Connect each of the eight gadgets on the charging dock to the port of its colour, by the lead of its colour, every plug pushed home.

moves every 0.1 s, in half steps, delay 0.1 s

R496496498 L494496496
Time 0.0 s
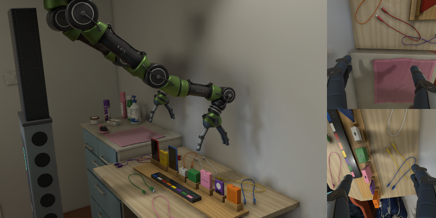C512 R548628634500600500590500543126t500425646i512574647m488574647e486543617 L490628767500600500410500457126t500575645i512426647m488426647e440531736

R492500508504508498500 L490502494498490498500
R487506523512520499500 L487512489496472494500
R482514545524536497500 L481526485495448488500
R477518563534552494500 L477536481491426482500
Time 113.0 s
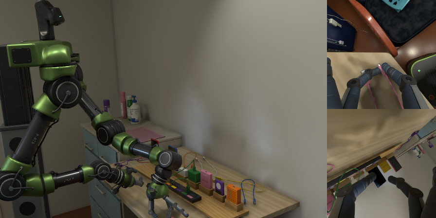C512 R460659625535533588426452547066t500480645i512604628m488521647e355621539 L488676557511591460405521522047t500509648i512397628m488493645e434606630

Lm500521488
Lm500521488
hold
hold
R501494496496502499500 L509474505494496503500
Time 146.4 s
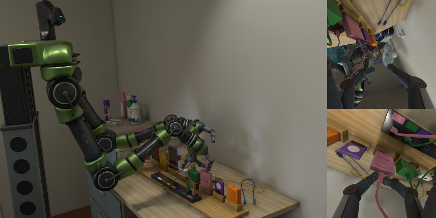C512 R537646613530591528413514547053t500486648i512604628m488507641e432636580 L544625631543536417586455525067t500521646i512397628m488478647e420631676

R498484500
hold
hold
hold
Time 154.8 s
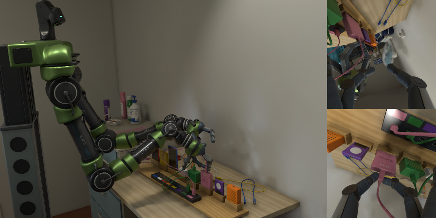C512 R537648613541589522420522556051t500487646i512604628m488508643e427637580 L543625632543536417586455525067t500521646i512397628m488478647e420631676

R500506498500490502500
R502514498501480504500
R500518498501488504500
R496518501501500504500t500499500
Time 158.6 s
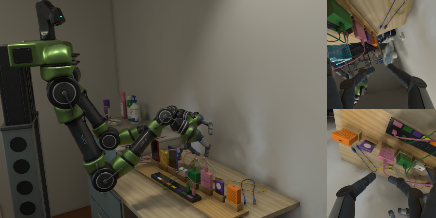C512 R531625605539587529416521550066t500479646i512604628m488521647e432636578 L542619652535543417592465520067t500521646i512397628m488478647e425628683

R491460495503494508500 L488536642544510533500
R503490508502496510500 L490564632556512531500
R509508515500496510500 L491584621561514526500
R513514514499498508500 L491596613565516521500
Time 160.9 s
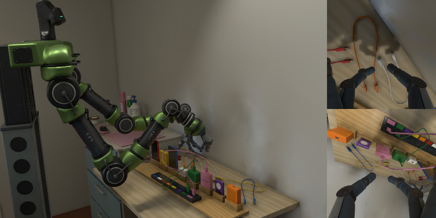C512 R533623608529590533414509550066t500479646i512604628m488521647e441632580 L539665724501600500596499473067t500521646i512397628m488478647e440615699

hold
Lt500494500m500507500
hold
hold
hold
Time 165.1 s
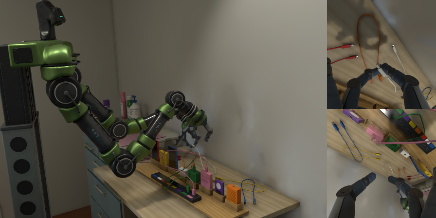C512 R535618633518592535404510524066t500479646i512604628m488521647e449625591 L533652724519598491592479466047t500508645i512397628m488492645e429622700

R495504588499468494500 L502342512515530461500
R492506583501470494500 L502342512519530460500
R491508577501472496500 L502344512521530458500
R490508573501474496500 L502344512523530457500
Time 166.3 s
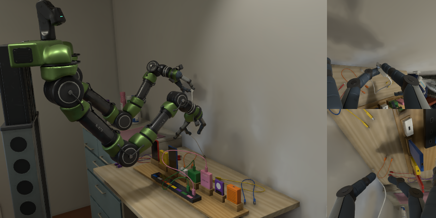C512 R530625672506592540404516477066t500479646i512604628m488521647e450621603 L533571728581558497529455416047t500508645i512397628m488492645e436611715

R479532569506478497500 L476362480514534453500
R481532566508480497500 L474378478509534456500
R481528556508484497500 L475408476502530465500
R485524543508488497500 L480436481500524476500
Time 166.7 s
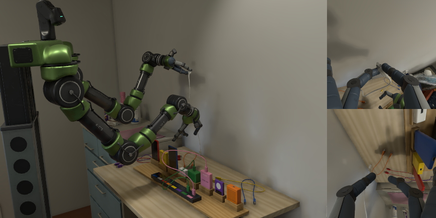C512 R527631684502590543408519465066t500479646i512604628m488521647e448621606 L530548725592535484500458409047t500508645i512397628m488492645e438605721

R490514526 L487464486500516486500
hold
hold
hold
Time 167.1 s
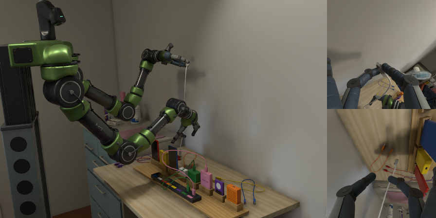C512 R526633689501589545410520462066t500479646i512604628m488521647e448621606 L528542723593527475488458410047t500508645i512397628m488492645e438604722

hold
hold
hold
R499498496
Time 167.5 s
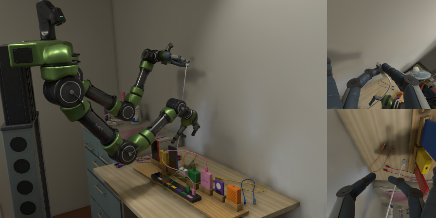C512 R526633689501589545410521462066t500479646i512604628m488521647e448621606 L528542723593527475488458410047t500508645i512397628m488492645e438604722

R499498494
hold
hold
hold
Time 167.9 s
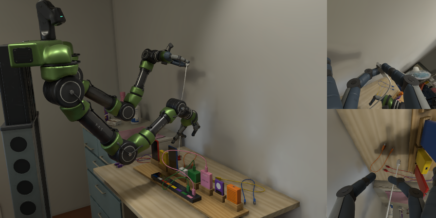C512 R526633689501589545410521462066t500479646i512604628m488521647e448621606 L528542723593527475488458410047t500508645i512397628m488492645e438604722

hold
hold
hold
hold
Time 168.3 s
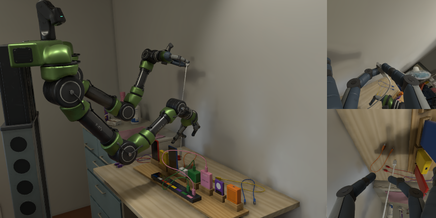C512 R526633689501589545410521462066t500479646i512604628m488521647e448621606 L528542723593527475488458410047t500508645i512397628m488492645e438604722

hold
hold
R498498498
hold
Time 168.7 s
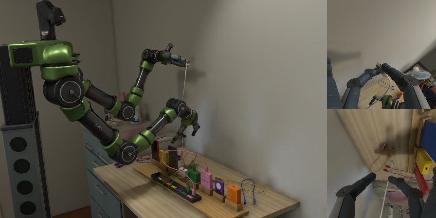C512 R526633689501589545410521462066t500479646i512604628m488521647e448621606 L528542723593527475488458410047t500508645i512397628m488492645e438604722

hold
hold
hold
hold
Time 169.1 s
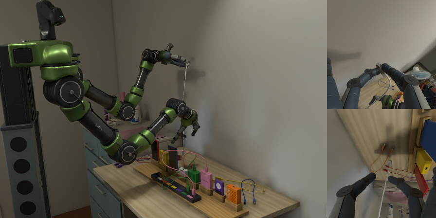C512 R526633689501589545410521462066t500479646i512604628m488521647e448621606 L528542723593527475488458410047t500508645i512397628m488492645e438604722

hold
hold
hold
hold
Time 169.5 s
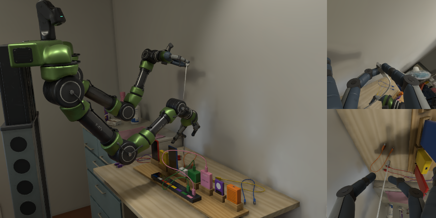C512 R526633689501589545410521462066t500479646i512604628m488521647e448621606 L528542723593527475488458410047t500508645i512397628m488492645e438604722

hold
hold
hold
hold
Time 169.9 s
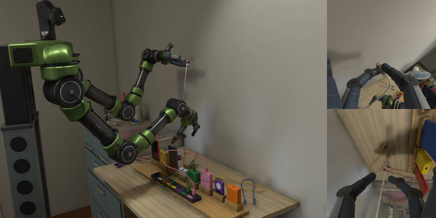C512 R526633689501589545410521462066t500479646i512604628m488521647e448621606 L528542723593527475488458410047t500508645i512397628m488492645e438604722

hold
hold
hold
hold
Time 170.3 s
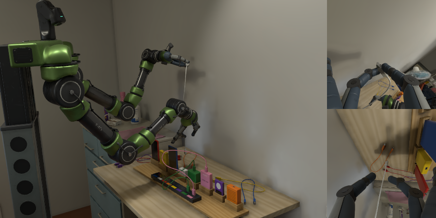C512 R526633689501589545410521462066t500479646i512604628m488521647e448621606 L528542723593527475488458410047t500508645i512397628m488492645e438604722

R508494513509512492500 L501498496500504500500
R521488529522526484500 L503498495500510500500
R548476542538538473500 L507498495500518500500
R571460545554540462500 L510498496500522500500
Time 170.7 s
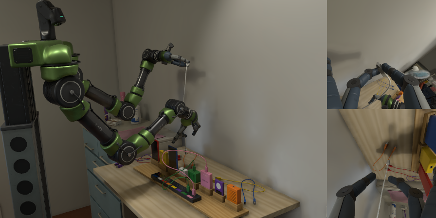C512 R529632692510586551408528472066t500479646i512604628m488521647e445622606 L529542723592527472485458410047t500508645i512397628m488492645e439602723

R582442540565532454500 L510496496500522500500
R579428533569520451500 L507498495500520500500
R565414523569504451500
R549410516565492454500
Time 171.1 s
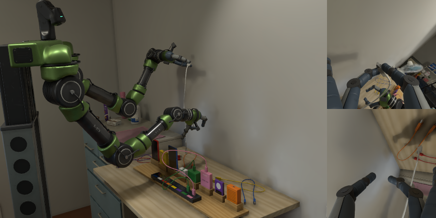C512 R543622700539556573416554503066t500479646i512604628m488521647e444624605 L530542723588527460474458413047t500508645i512397628m488492645e441599725

R528424509550484463500
R511444504534482474500
R504458499523486482500
R503466495518488487500
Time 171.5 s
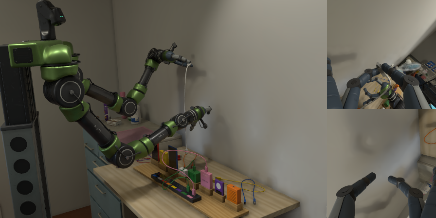C512 R548609703541525588428568514066t500479646i512604628m488521647e446623603 L531542722587527459473458413047t500508645i512397628m488492645e441598725

R501472496514488489500
R498474498512486490500
R498474498510486490500
R498472498512486490500
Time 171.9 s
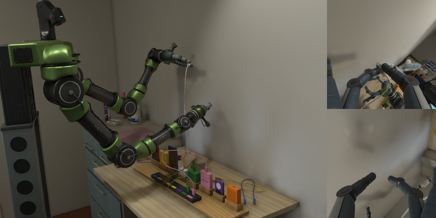C512 R548604703536515592432571515066t500479646i512604628m488521647e448622603 L531542723587527459473458413047t500508645i512397628m488492645e441598725

R494474499510478490500
R483480505506466489500
R471486509500454488500
R463504510492444491500
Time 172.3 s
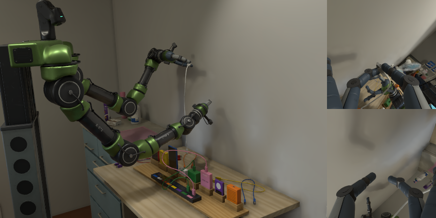C512 R547601704526508596434574511066t500479646i512604628m488521647e451621603 L530542723587527459473458413047t500508645i512397628m488492645e441598725

R457530510475436498500
R456562504456434506500
R459592497437442511500
R467614485425456513500
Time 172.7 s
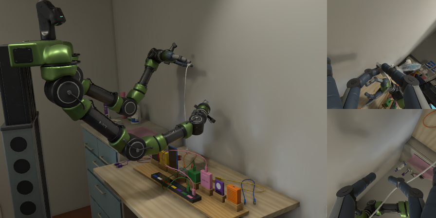C512 R540605706492519598438576480066t500479646i512604628m488521647e459614603 L531542722587527459473458413047t500508645i512397628m488492645e441598725

R474626476419468512500
R478630467419478510500
R481632459418486506500
R480628457419492502500
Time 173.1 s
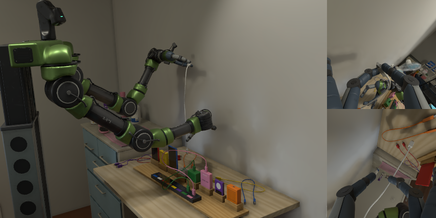C512 R534630702468561572442548434066t500479646i512604628m488521647e467605607 L531542723587527460473458413047t500508645i512397628m488492645e441599725

R480618457426494497500
R478598465438496495500
R478574479454496494500
R479546496471498495500
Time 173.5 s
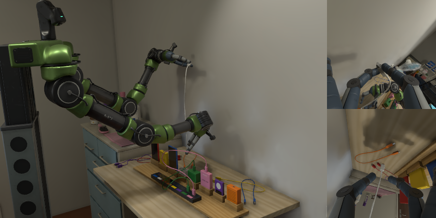C512 R531650695466585541445517418066t500479646i512604628m488521647e467602611 L531542723587527459473458413047t500508645i512397628m488492645e441599725

R486524500485498496500
R492508499
hold
hold
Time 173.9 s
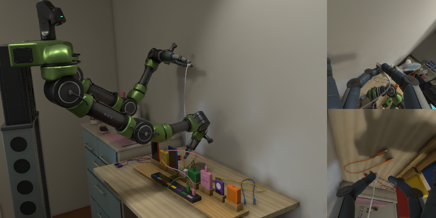C512 R529655695467589532446510416066t500479646i512604628m488521647e466601613 L531542722587527459473458413047t500508645i512397628m488492645e441599725

hold
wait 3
R517484507508504486500 L491498497500486500500
R538470520520510472500 L482498499500466500500
R559448536532518452500 L467498498500440500500
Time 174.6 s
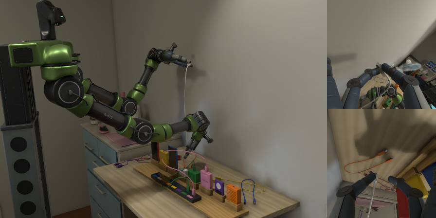C512 R531654696471589534446514417066t500479646i512604628m488521647e465603612 L530542723589527463476458412047t500508645i512397628m488492645e439601724

R565432548544524438500 L456496493500420500500
R560420552548530427500 L449496489500406500500
R545412551549536422500 L448496483500404498500
R525408540547544423500 L455494484500416498500
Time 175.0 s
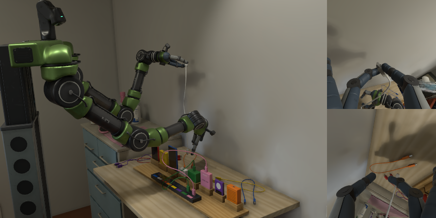C512 R543643705509582557447552433066t500479646i512604628m488521647e457613610 L524542723596528507519458411047t500508645i512397628m488492645e436613712

R506410525544548427500 L465496486500436498500
R493430505535546443500 L478496492500462500500
R489452494524536461500 L489498496500482500500
R491474493513522480500
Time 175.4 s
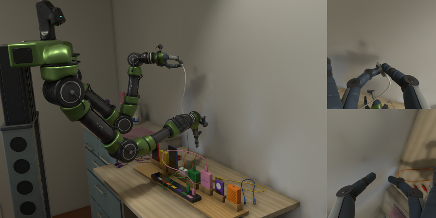C512 R546629709553555565460583461066t500479646i512604628m488521647e445622608 L518541722588527539548458423047t500508645i512397628m488492645e437616703

R493484495
L499500496
hold
hold
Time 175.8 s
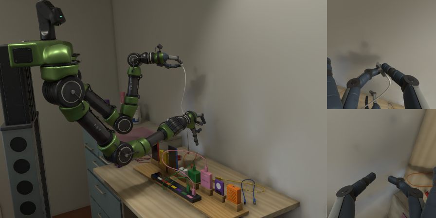C512 R545627709560549563464587467066t500479646i512604628m488521647e443623608 L518542722587527541549458424047t500508645i512397628m488492645e437616702

R496496499
hold
hold
hold
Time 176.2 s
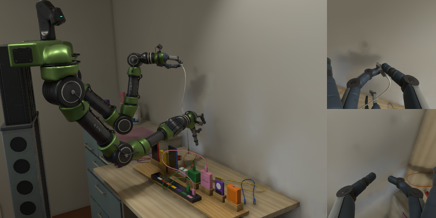C512 R545627709560549563464587467066t500479646i512604628m488521647e443623608 L518542722587527541549458424047t500508645i512397628m488492645e437616702

R497496496500500500500
hold
hold
hold
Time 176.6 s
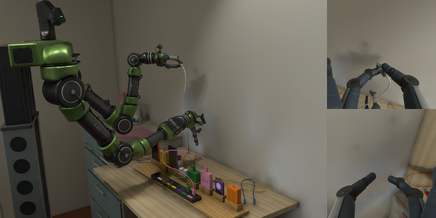C512 R545627709560549563464587467066t500479646i512604628m488521647e443623608 L518542722587527541549458424047t500508645i512397628m488492645e437616702

R496496499
R497490496501504496500
R503474491505512485500
R504458485512524474500
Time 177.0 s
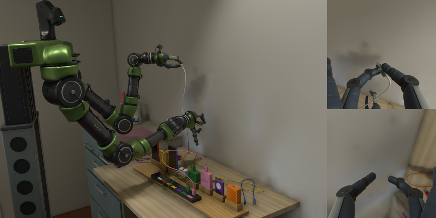C512 R545626708561548563464588467066t500479646i512604628m488521647e443623608 L518542722587527541549458424047t500508645i512397628m488492645e437616702

R501452471513538469500
R497456460513548471500
R493468448511556480500
R487486439510564498500
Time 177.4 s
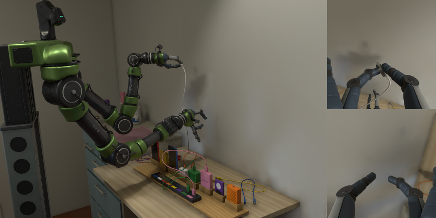C512 R547619704580532550474595481066t500479646i512604628m488521647e438625609 L518542722587527541549458424047t500508645i512397628m488492645e437616702

R483508438508566521500
R486530452506554548500
R489544471505534566500
R493548493505512576500
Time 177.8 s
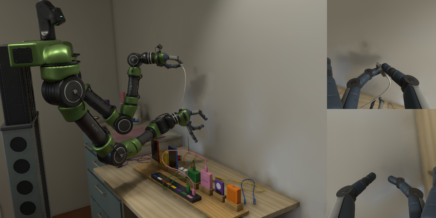C512 R545621694588542522457590497066t500479646i512604628m488521647e436623613 L518542722587527541549458424047t500508645i512397628m488492645e437616702

R493546507506494578500
R488542514507480576500
R480540516508468572500
R471540509508456568500
